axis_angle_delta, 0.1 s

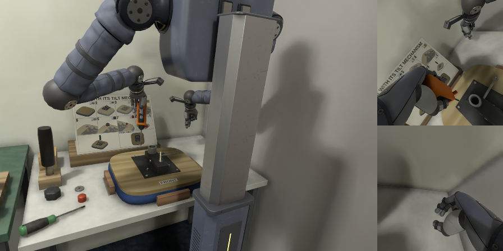R 578 -244 151, 0 0 -100, 81 -58 0, 16, tips 15 31 124, 24 63 125, 6 62 125, -10 40 66, -21 40 59. L 430 82 277, -3 -4 -100, -91 41 2, 36, tips 14 -20 124, 21 -71 125, 5 -71 125, -13 -67 121, -28 -68 109. Base. Camera -579 408 589, 82 -47 -31, -47 -88 8

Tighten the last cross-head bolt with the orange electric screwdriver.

right position: 0.0 -0.1 0.0; gripper: 1.6; thumb: 0.0 -0.1 0.0; index: 0.0 0.0 0.0; middle: 0.0 0.0 0.0; ring: 0.0 0.0 0.0; little: 0.0 0.0 0.0
left position: 0.0 2.6 -1.3; rotation: 0.12 0.04 0.99 1.9; gripper: 2.1; thumb: 0.5 -4.3 -1.7; index: -0.1 2.1 -0.7; middle: 0.0 1.1 -0.3; ring: 0.1 0.8 -0.3; little: 0.0 0.0 0.0
base: 0.0 0.0 0.0
